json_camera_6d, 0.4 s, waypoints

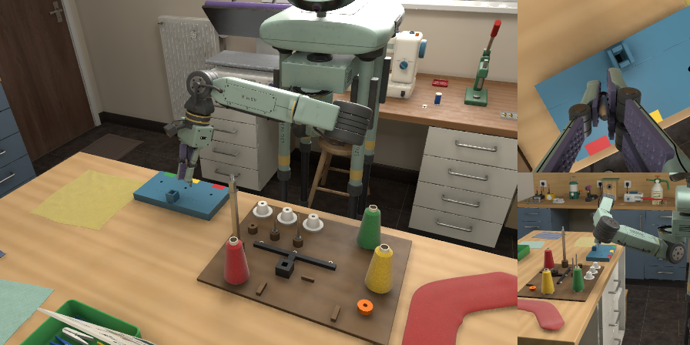R -191 6 1094, -23 91 34, -61 -41 68, 5. Base. Camera 1576, -3 -85 -53
{"arm": {"position": [-0.191, 0.006, 1.094], "rotation": [-0.761, 0.051, -0.647, -0.606, -0.411, 0.681], "gripper": 0.005}, "base": [0.000, 0.000, 0.000]}

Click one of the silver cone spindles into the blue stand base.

{"arm": {"position": [-0.267, -0.024, 1.149], "rotation": [-0.859, -0.049, -0.510, -0.426, -0.485, 0.764], "gripper": 0.000}, "base": [0.000, 0.000, 0.000]}
